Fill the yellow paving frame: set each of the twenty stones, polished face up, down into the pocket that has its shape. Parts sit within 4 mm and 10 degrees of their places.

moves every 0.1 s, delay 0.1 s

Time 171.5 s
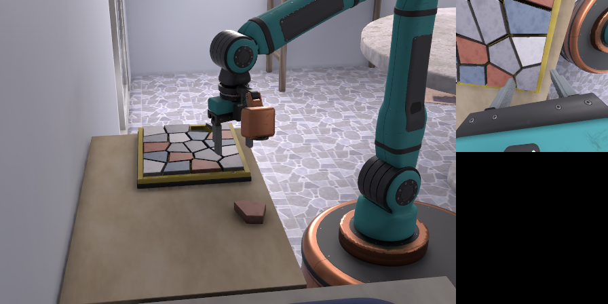C525 R502648567500600501588500548072

R512499424499503500500
R512500424499503500500
R511501430499503500500
R510502440498503500500
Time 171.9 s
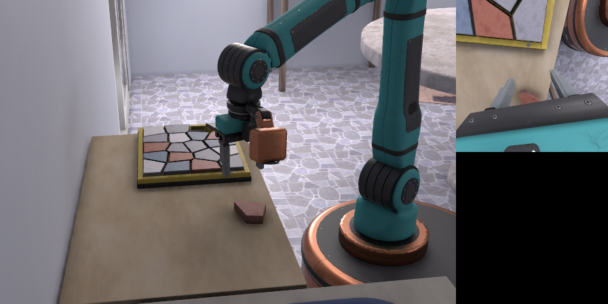C525 R506648538500600501590500543072

R507505455498503500500
R505507473
R503509487
R501508496
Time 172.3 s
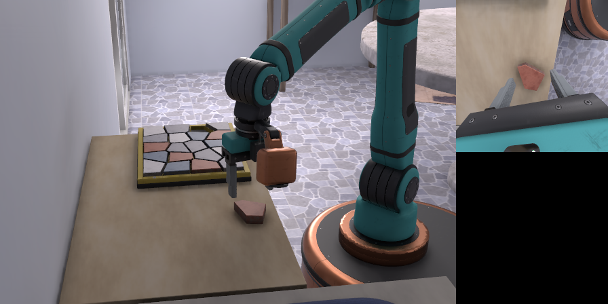C525 R510650517500600500592500540072

R501506499
hold
R501500501
hold
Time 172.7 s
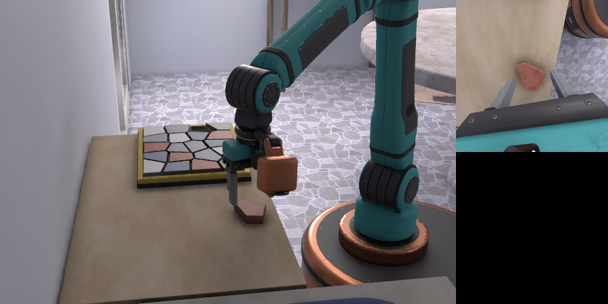C525 R510653515500600500592500539072

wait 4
R501498502
hold
hold
hold
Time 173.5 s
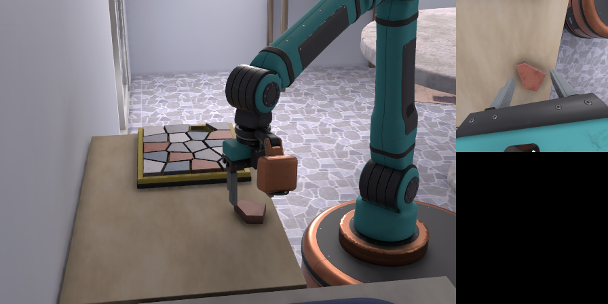C525 R510653516500600500592500540072

R501504501
R501508501
R501510501
R500508501500500500500
R500505501
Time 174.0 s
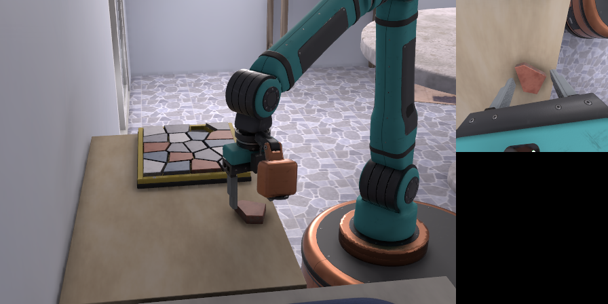C525 R510655516500600500592500540072

hold
hold
R501499501500500500481
hold
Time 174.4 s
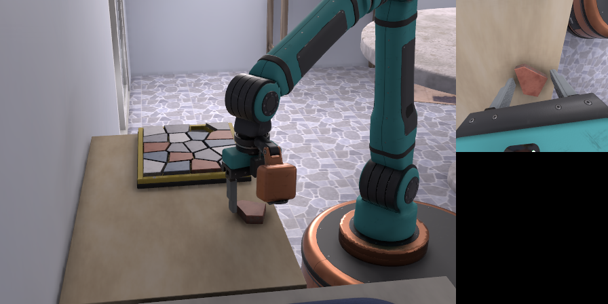C525 R510657516500600500592500540072

hold
hold
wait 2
R501490501
R501481501
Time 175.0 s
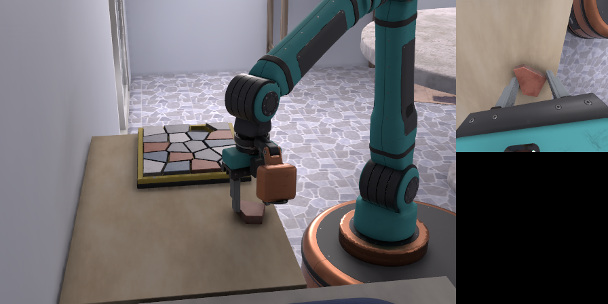C525 R510657516500600500592500540057

R501471503500502500500
R499468508500506500500
R495473520500516500500
R491481532500528500500
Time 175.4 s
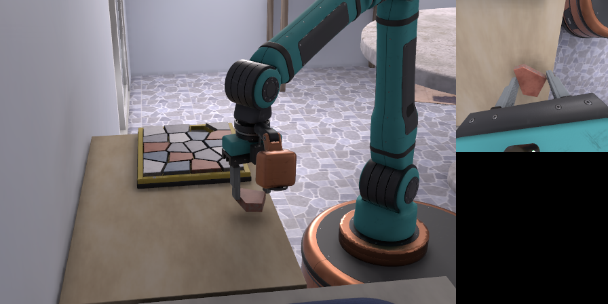C525 R510649517500600500593500537057

R488489546500539500500
R486493555500547501500
R484497560500551501500
R484498562501553501500
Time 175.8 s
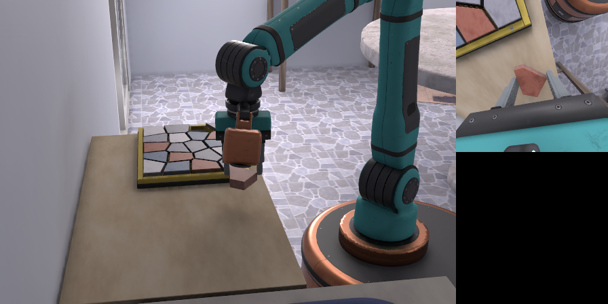C525 R506644529501600500600499501057

R483499563501553500500
R483498563501553500500
R483498563501553500500
R484499563501553501500
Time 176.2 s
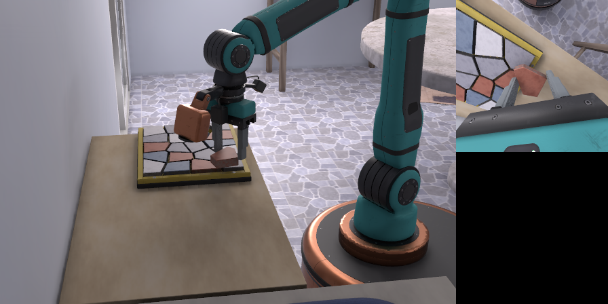C525 R499644551501600499578499437057

R484499563501553501500
R483499563501553501500
R483499563501554500500
R483499562501554500500
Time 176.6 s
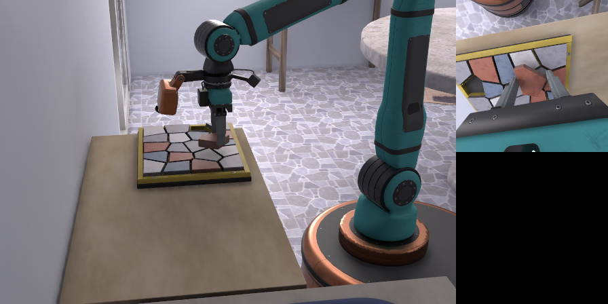C525 R492644577500600499511499401057

R484499562501553500500
R484499561501551500500
R485501554501546500500
R488502545501538500500
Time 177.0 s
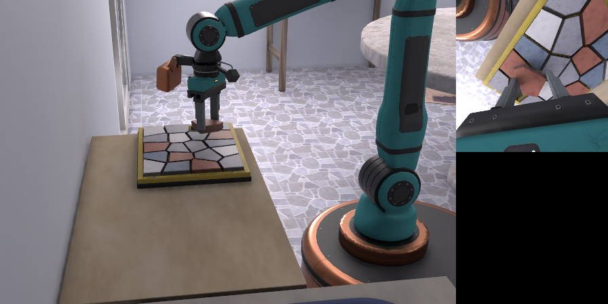C525 R486644597500600499452499412057

R492504530502525500500
R496506517501514500500
R498507507501506500500
R500506502
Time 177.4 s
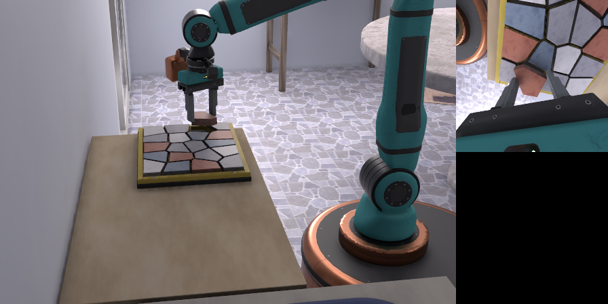C525 R481645612500600499419500441057

R501503501
hold
R501499500
hold
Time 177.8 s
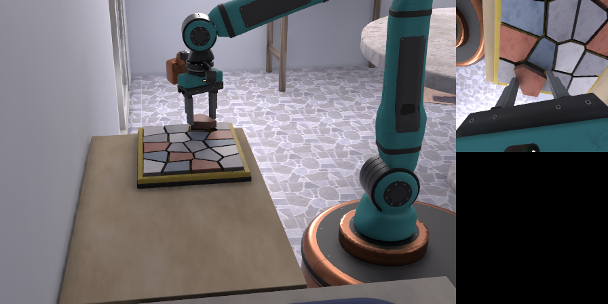C525 R481648613500600500417500444057

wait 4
R501499499
hold
hold
hold
R500502500
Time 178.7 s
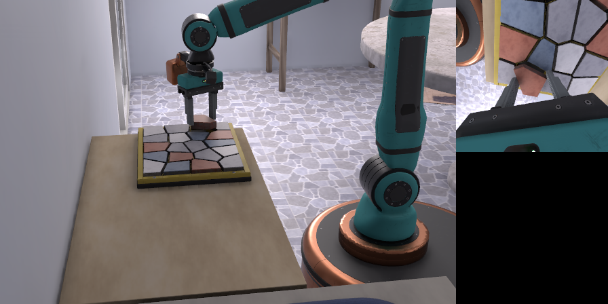C525 R481648613500600500417500444057

R500507500
R500510500
R500509500
R500506500
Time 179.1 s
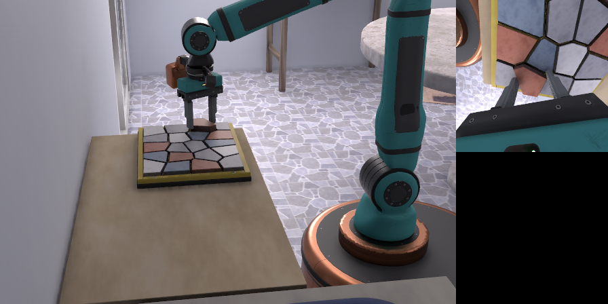C525 R481650613500600500417500444057

R501504500
hold
hold
hold
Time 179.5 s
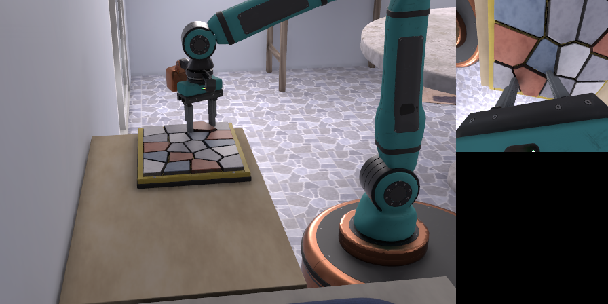C525 R481653613500600500417500444057

R501499500500501500510
R501499500500501500509
hold
hold
hold
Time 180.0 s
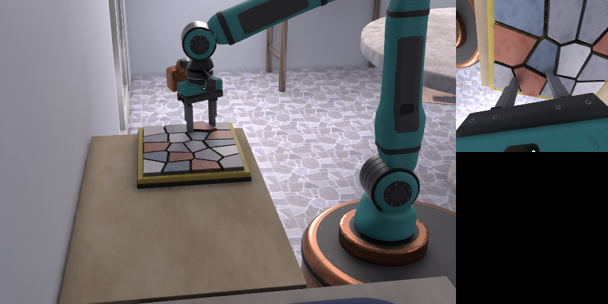C525 R481653613500600500417500445057

hold
R501498500
R501492500
R501485500
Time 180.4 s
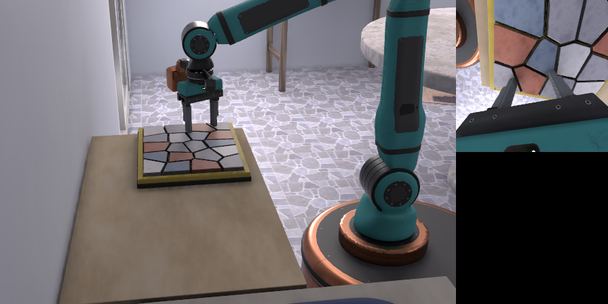C525 R481653613500600500417500445066

R501476500
R500471500
R500467500
R501465500500500500540
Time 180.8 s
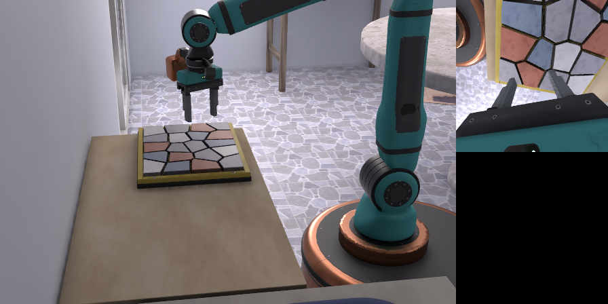C525 R481644613500600500417500445066

R501462500500500500540
R501461500500500500540
R501464500500499500523
R501470500
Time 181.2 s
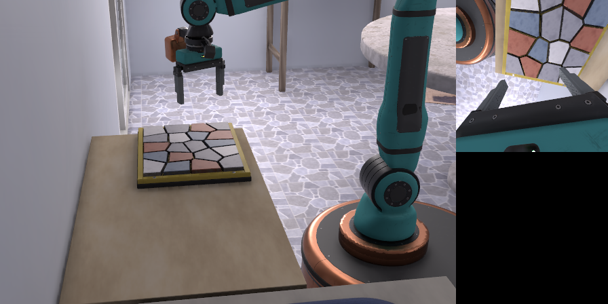C525 R481632613500600500417500445106

R501480500500500500500
R501489501
hold
R501498500
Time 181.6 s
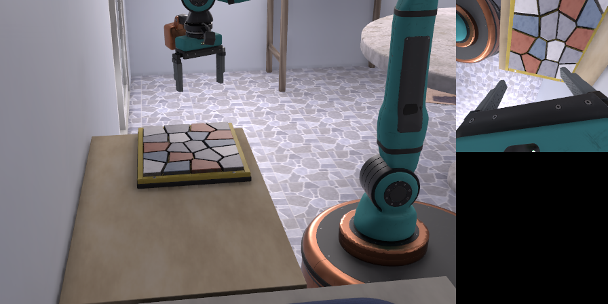C525 R481624613500600500417500444110

hold
hold
hold
hold
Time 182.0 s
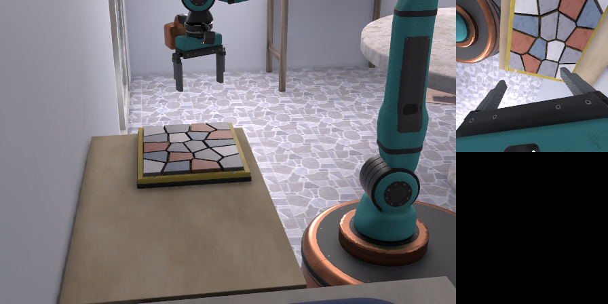C525 R481624613500600500417500444110

hold
hold
hold
hold
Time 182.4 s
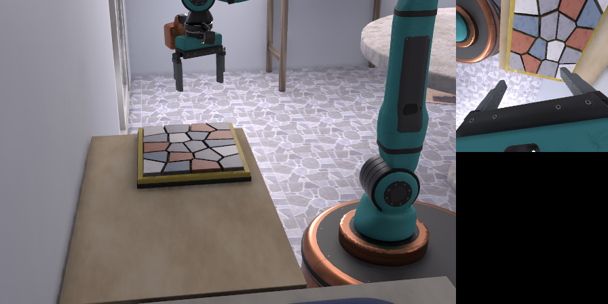C525 R481624613500600500417500444110

done
